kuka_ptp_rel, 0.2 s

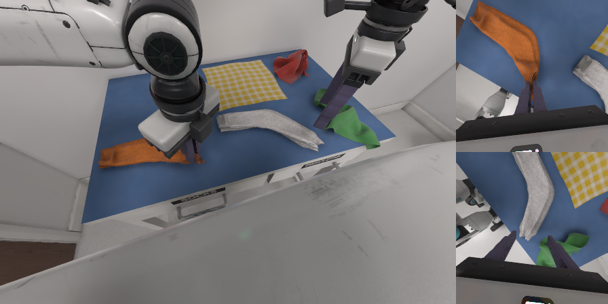R joints 110 79 -88 123 -75 105 2, 336 -345 862, 0 1 -100, 71 -71 0, 84. L joints 108 10 -94 111 101 -89 -44, 342 -4 817, 10 8 -99, 60 -80 0, 7. Torso joints 184. Base. Head -19 58. Camera 135 -22 1138, 50 -17 -85, -32 -95 0

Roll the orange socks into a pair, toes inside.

R: PTP_REL {A1 0.11, A2 -0.02, A3 0.08, A4 -0.09, A5 0.12, A6 0.15, A7 -0.03}
L: PTP_REL {A1 -1.58, A2 3.95, A3 1.13, A4 -2.28, A5 3.94, A6 1.54, A7 -5.98}
L: GRIP(5.4)
SET_torso({t1 -1.1})
